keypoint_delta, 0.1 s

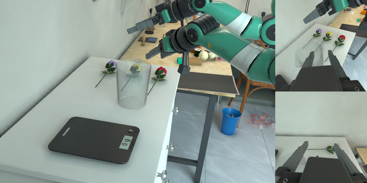R 6 258 1007, -84 47 28, 32 0 95, 80. L 76 310 874, -37 56 74, 91 6 41, 43. Camera 500, 2 45 89, 100 -5 0

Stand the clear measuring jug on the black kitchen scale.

R500500500 L494514509
